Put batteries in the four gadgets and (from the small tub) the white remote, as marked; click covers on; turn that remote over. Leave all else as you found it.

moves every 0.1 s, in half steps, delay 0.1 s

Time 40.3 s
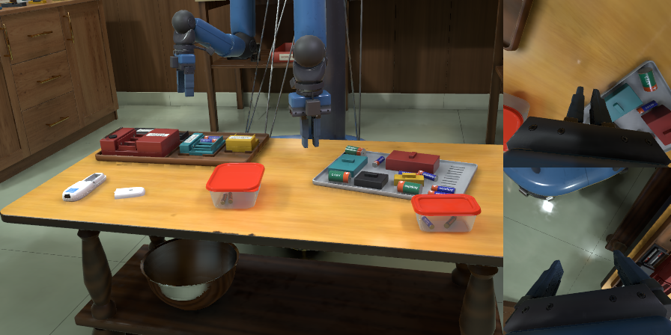C521 R440599694493599491536494407094e489570758 L538607566499600501598501522016e543567642

L613504441499446498500
L613504441501446498500
L613504439501446498500
L613508441499446498500
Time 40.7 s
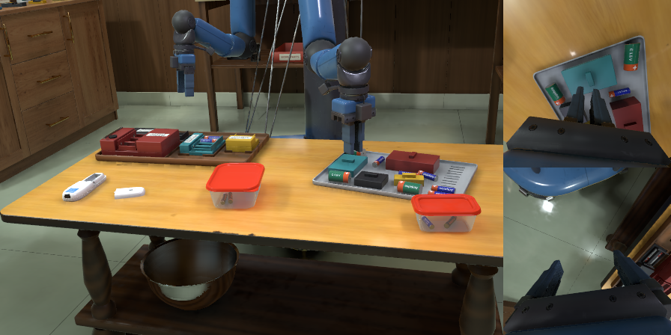C521 R440599694493599491536494407094e489570758 L562609553499600501580500559016e550561629

L606510443498448499500
L587508455498458499500
L560504468499472498500
L531502483501486498500
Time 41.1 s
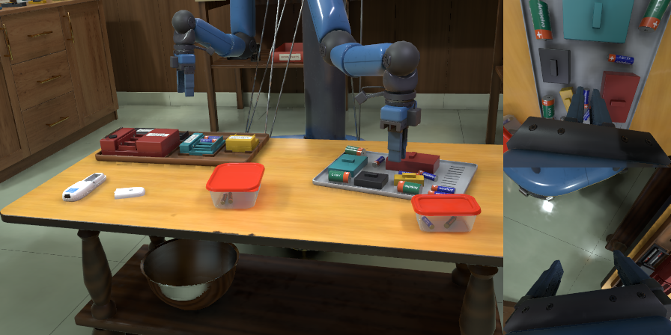C521 R440598694493599491536494407094e489570758 L584611542500600500554500584016e559554618

hold
hold
hold
hold
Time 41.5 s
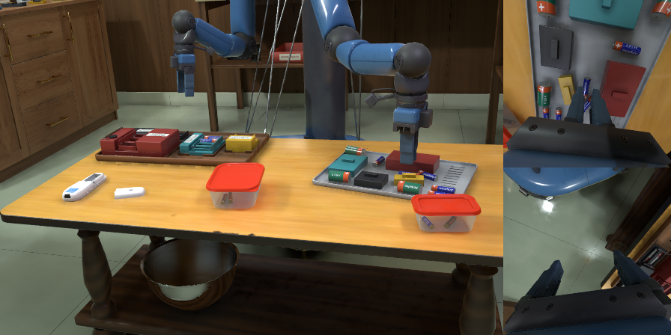C521 R440599694493599491536494407094e489570758 L585611541500600500552500585016e560553617

L498520499498500499506
L496538499498498499500
L498528501
L500510500
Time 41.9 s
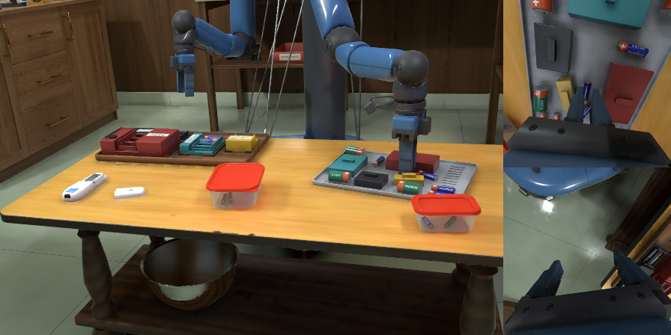C521 R440599694493599491536494407094e489570758 L585616541500600500551500586021e559554617

L500514500
L500522500
L500518500
hold
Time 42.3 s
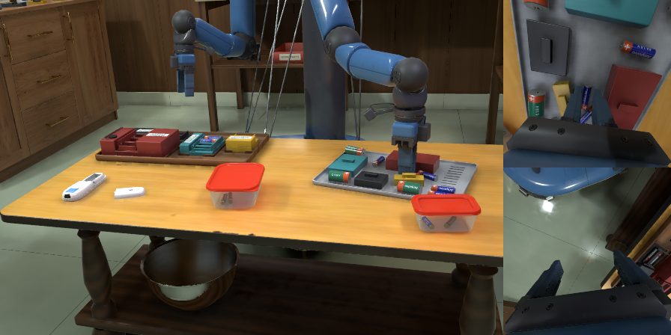C521 R440599694493599491536494407094e489570758 L585620541500600500551500586022e560554617

hold
L500498500500500500478
hold
hold
hold
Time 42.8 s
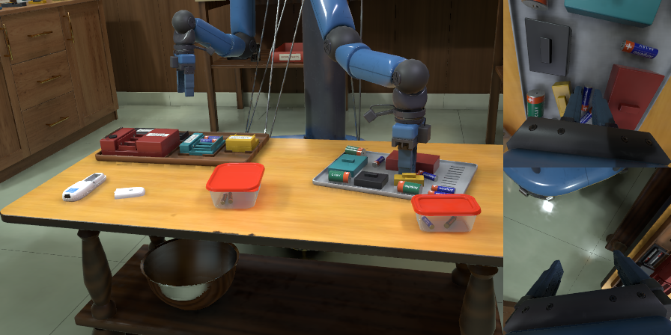C521 R440599694493599491536494407094e489570758 L585620541500600500551500586013e560553617

hold
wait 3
L500472500
L498444501500502500500
L483430510500512500500
